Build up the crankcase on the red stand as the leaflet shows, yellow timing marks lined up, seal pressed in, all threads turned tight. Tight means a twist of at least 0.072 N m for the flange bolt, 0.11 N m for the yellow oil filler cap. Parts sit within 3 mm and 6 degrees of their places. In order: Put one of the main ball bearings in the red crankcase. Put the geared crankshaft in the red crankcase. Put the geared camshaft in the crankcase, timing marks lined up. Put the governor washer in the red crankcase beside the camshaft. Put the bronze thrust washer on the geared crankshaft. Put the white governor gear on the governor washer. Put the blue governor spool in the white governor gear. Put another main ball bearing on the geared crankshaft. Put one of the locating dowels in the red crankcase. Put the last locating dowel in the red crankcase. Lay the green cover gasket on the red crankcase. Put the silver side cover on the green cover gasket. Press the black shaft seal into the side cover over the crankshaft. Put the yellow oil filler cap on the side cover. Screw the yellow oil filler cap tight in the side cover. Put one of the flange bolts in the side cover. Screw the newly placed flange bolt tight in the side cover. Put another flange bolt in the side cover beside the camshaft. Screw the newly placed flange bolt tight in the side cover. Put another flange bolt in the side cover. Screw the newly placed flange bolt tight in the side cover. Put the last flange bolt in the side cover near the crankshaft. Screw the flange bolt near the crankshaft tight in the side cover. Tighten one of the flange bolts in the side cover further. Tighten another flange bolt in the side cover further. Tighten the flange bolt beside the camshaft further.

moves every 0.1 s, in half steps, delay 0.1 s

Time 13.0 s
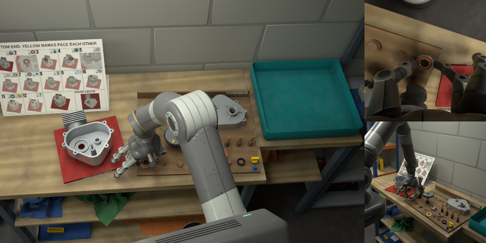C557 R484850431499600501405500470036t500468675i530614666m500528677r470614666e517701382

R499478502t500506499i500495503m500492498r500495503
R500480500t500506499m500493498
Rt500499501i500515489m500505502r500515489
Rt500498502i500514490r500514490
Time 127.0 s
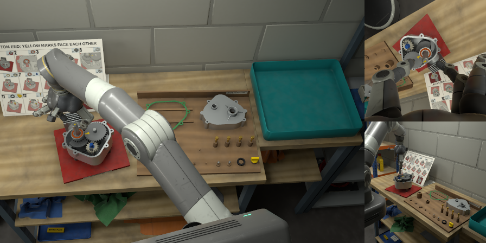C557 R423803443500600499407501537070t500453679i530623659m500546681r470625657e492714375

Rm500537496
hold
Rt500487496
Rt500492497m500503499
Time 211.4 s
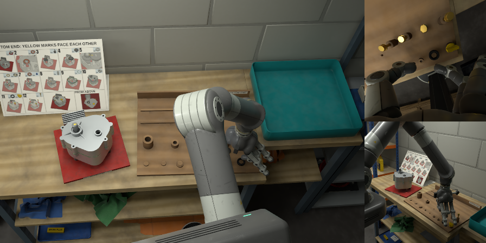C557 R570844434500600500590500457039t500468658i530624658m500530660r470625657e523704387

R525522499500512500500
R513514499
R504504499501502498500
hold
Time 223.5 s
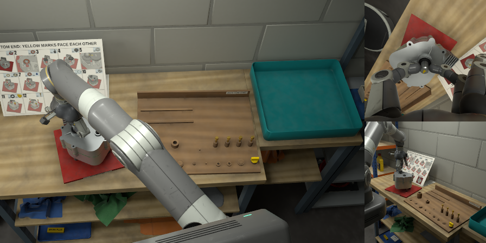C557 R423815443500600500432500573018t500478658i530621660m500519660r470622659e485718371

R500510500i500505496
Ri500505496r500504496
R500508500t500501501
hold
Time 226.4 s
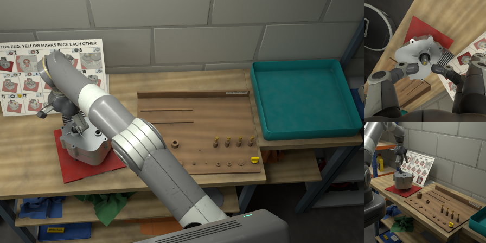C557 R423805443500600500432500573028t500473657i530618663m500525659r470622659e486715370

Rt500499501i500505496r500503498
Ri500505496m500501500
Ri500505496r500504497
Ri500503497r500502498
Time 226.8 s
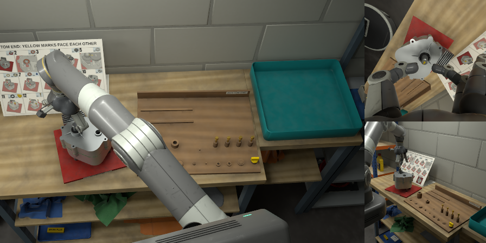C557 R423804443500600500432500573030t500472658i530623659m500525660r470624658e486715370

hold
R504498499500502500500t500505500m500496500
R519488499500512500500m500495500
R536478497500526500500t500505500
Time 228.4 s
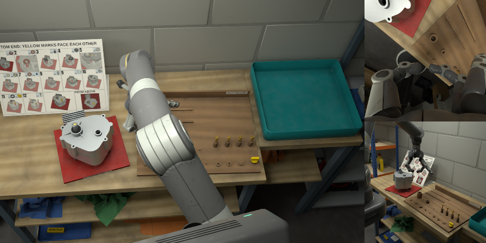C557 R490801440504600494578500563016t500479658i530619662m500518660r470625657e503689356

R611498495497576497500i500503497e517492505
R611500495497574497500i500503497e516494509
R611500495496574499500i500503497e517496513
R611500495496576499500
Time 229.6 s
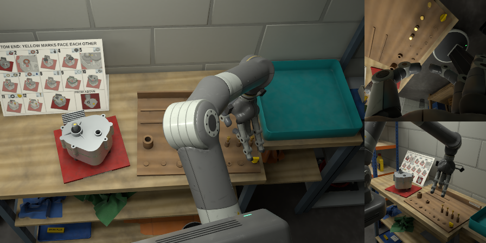C557 R563801436486599493545500411016t500479658i530621660m500518660r470625657e517691371

R610516493499574502500i500504496
R603534493499570502500
R578570494499552502500i500503497
R547602496500532500500
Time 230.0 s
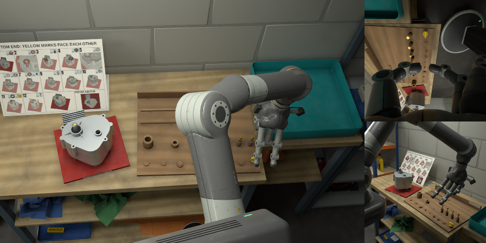C557 R585809435482598500495499400016t500479658i530621660m500518660r470625657e524699383

R519618499502516499500i500505496e503570557
R504618499
R498606499i500502498
R498588499
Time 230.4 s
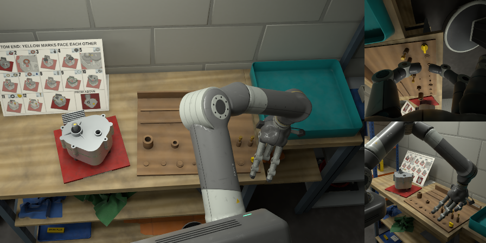C557 R588834435482598502487499401016t500479658i530625656m500518660r470625657e526714395

R496566499501498498500
R496544499
R498522499
hold
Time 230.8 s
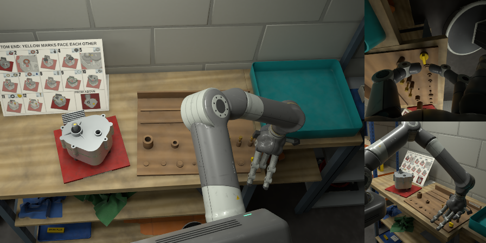C557 R588845435483598502488500401016t500479658i530625657m500518660r470625657e527720399

hold
hold
hold
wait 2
R499504502500490500500
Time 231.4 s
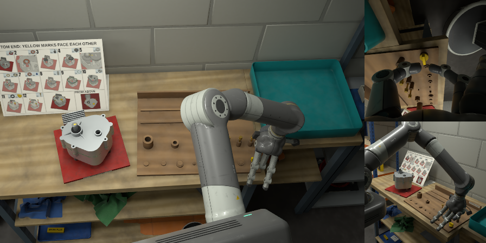C557 R588845435483598502488500401016t500479658i530625657m500518660r470625657e527720398

R499510504500482500500
R501514504500478500500
R501516504500478500500
R499518502500486500500
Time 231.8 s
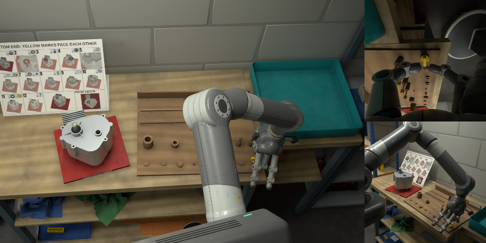C557 R588848435483598499504500400016t500479658i530625657m500518660r470625657e529721400

R499520502
R500512500
R500504500
hold
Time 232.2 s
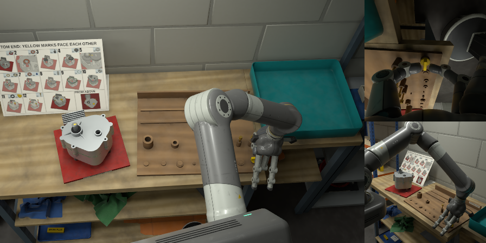C557 R588851436483598499506500400016t500479658i530625657m500518660r470625657e529723401

hold
Rt500504500m500496500
Rt500505500m500495500
Rt500505500
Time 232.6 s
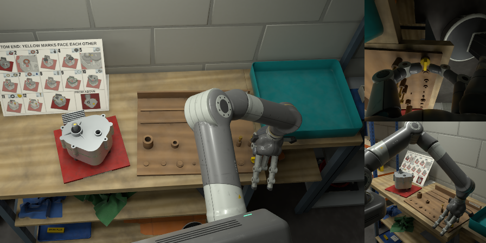C557 R588851436483598499506500400010t500482658i530625657m500515660r470625657e529723401

Rt500504500m500495500
Rt500504500m500495500
Rt500504500m500495500
Rt500504500m500495500
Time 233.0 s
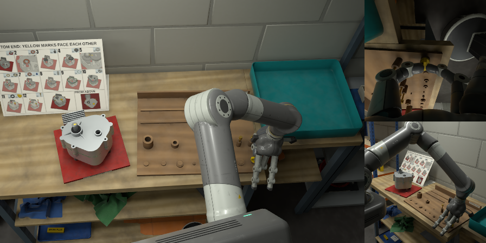C557 R588851436483598499506500400001t500486658i530625657m500511660r470625657e529723401

Rt500500499i500499501m500498499
Rt500502498i500495504m500495497r500497503
Ri500493506r500495504
Rt500504498i500493506m500494497r500494505
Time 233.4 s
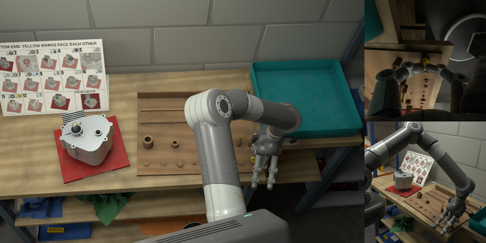C557 R588850436483598499506500400001t500486658i530621660m500510660r470622660e529723400

Ri500492506m500493497r500494505
R500500500t500505497i500492506m500493496r500492506
R500496500i500493505m500492495r500492506
R500490500t500506497i500492505m500491495r500493505
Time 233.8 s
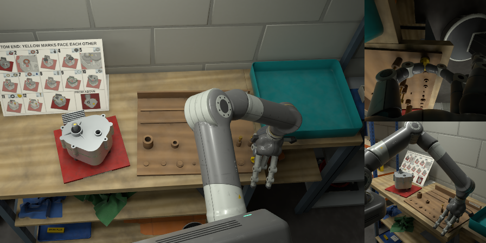C557 R588850436483598499506500400001t500486658i530612667m500510660r470613666e529723400

R500484500i500493504m500490495r500493504
R500482500t500507496i500493504m500490494r500494504
R500478500i500492504r500494504
R500478500i500492504r500493504
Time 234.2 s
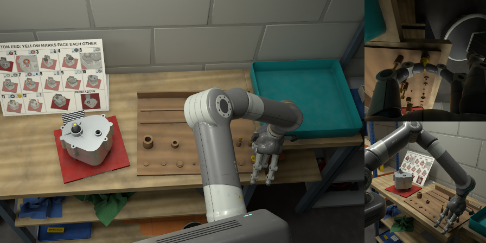C557 R588846436483599499506500400000t500486658i530603673m500510660r470606671e529720399

R501486498i500493503r500496502
hold
Ri500497501r500497501
hold
R498496499i500499501r500496502
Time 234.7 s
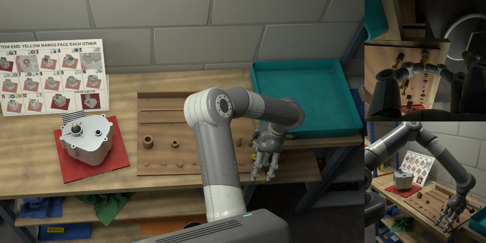C557 R588844435483598499506500400000t500486658i530595676m500510660r470599675e529719398

R496476501500498500500r500496502
R491454502500492500500
R473438501500480500500
R449432503500468500500
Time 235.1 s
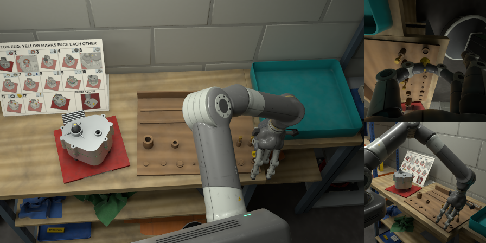C557 R585836436483599498513500401000t500486658i530595676m500510660r470595676e526713394

R420442505500448500500
R397458507500432500500
R386472508500426500500
R384478508498424499500
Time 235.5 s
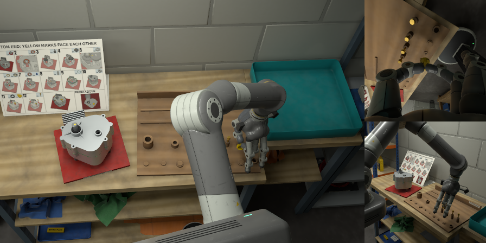C557 R564825437486599491557501418000t500486658i530595676m500510660r470595677e517702383

R384482508498422499500
R384482508500424500500e459482460
R384482506499426502500e462486463
R382482505499424502500
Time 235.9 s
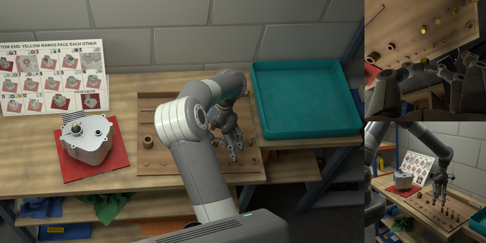C557 R538821438494599485593500464000t500486658i530595676m500510660r470595677e508698374

R384482506500424500500
R384480506500426500500
R385480504499426502500
R385482504499426502500
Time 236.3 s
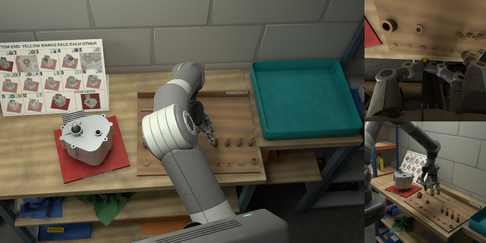C557 R512817439503599484598500522000t500486658i530595676m500510660r470595677e502696367

R386482506499426502500
R384482506500424500500
R385482504502424501500
R385482504501426502500
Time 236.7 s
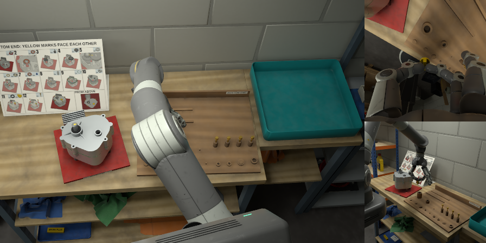C557 R487813440511599489569500573000t500486658i530595676m500510660r470595677e497697363

R387482504499426502500
R387482504500426500500
R387482504500426500500e469524494
R392484502499428502500
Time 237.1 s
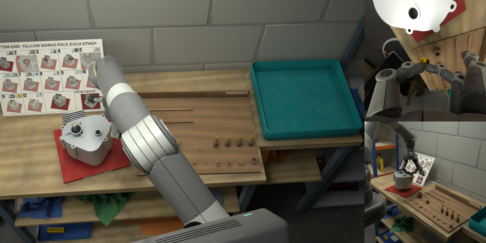C557 R462809441516599497517501598000t500486658i530595676m500510660r470595677e491702362

R404490503499438502500
R424496504501448502500
R445506504501462502500
R465514501500476500500
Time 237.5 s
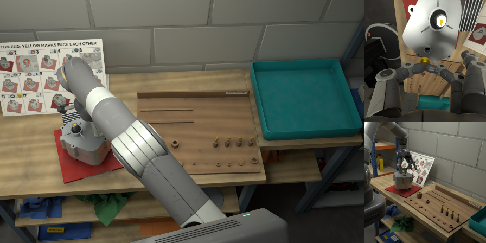C557 R444808442515599503476501597000t500486658i530595676m500510660r470595677e487707363

R484510500500490500500
R496504501
R502498501501500502500
hold
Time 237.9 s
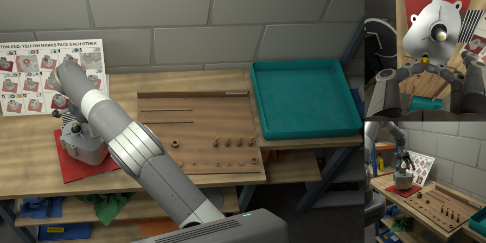C557 R442809442515599504472501596000t500486658i530595676m500510660r470595677e486708363

hold
hold
hold
R502506501498498499500
R501512502
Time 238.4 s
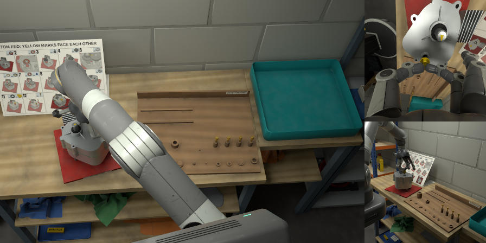C557 R442810442515599503471501596000t500486658i530595676m500510660r470595677e486708364

R501514502498498499500
R502512501
R502510501
R502510501
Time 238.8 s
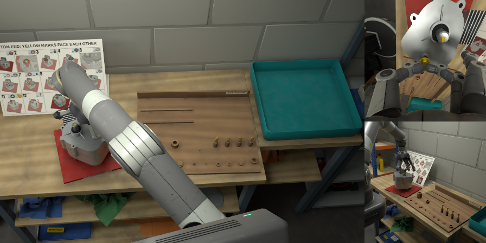C557 R442813442515599503470502595000t500486658i530595676m500510660r470595677e485710365

hold
R502504501500506500500
R502504501500542500500
R502504501500578500500
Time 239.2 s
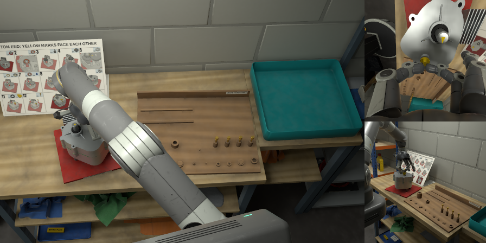C557 R442813442515599501483502599001t500486658i530595676m500510660r470595677e485711365

R502504501500594500500
R502504501500598500500
R502504499500598500500
R502504499500598500500
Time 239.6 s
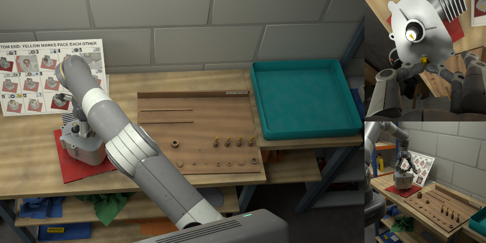C557 R442813442512599491553502585001t500486658i530595676m500510660r470595677e483716367

R502504499500598500500
R502504499502598501500
R501504498502598501500e485502486
R501504498500598500500
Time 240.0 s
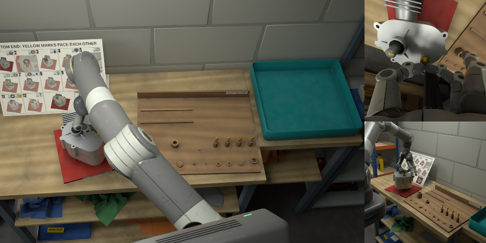C557 R442813442502599486597502525001t500486658i530595676m500510660r470595677e481717366

R501504498500598500500
R501504498500598500500
R499504498500596500500
R499504498500590500500
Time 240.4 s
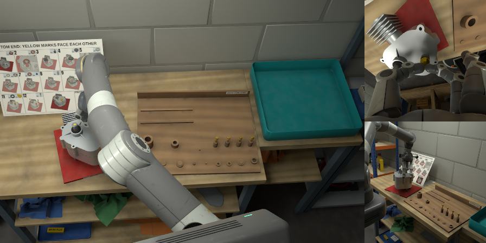C557 R442813442492599488588502453001t500486658i530595676m500510660r470595677e478716360

R499504498500556500500
R498504499501520498500
R498504499
hold
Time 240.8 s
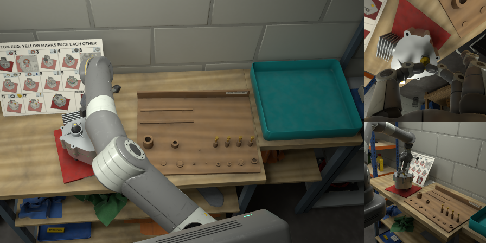C557 R442813442489599491573502432001t500486658i530595676m500510660r470595677e476715358

R498502499501500498500t500504498m500491496
R498494499509502488500t500501499m500497498
R496486499518496478500t500499500m500501500
R498486499514460485500t500498500m500502500
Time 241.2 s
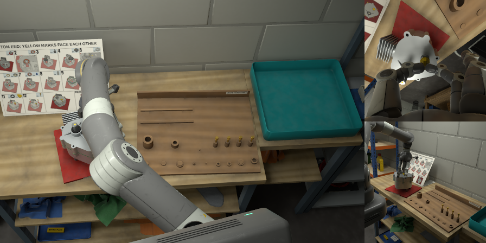C557 R442812442498600498574500433000t500486658i530595676m500510660r470595677e474716353

R500492500505418495500i500505497m500503500r500505497
R505498505501400498500t500499500i500517491r500517491
R502498501500398500500i500520488r500517490
R499498498500398500500i500518488r500516489e523480515
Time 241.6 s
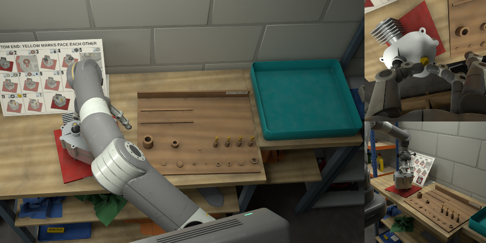C557 R442811442501600500600499496005t500485658i530609669m500513660r470609669e478711355

R498498499500398500500i500514490r500512491
R499500502500398500500i500509493r500511491
R499500502499398502500i500505496r500508494
R501500498498398499500i500503498
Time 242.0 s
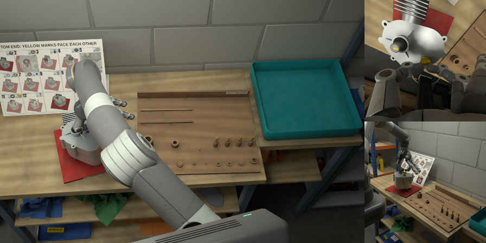C557 R442811442500600500573499569005t500485658i530623659m500513660r470623659e484707359

R500498500498398499500
R500500500498398499500
R500500500500398500500i500501499
R500498500499398502500
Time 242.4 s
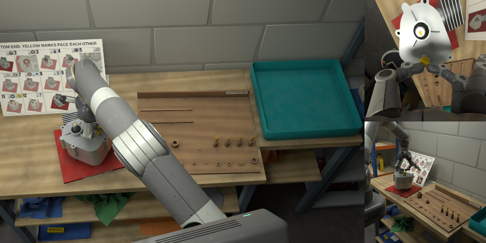C557 R442811442501600500501500600005t500485658i530623659m500513660r470625657e490705364

R500500500498400499500
R500500500500400500500e517496515
R500500500500406500500
R501498498500442500500
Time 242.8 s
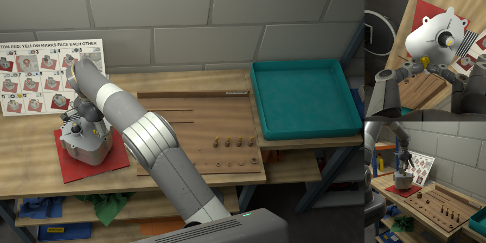C557 R442811442500600500432500573005t500485658i530623658m500513660r470625657e494703368

R502500501500480500500
hold
R500500500
hold
hold
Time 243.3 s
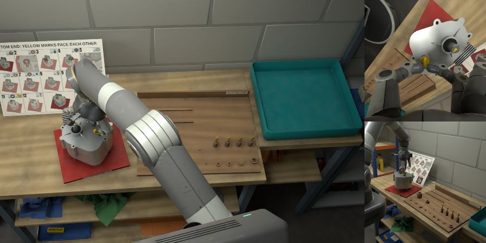C557 R442811442500600500426500567005t500485658i530623659m500513660r470625657e495703368

hold
R500510500498502499500
R502516501498510499500
R502512501500548500500
R500502500502586501500
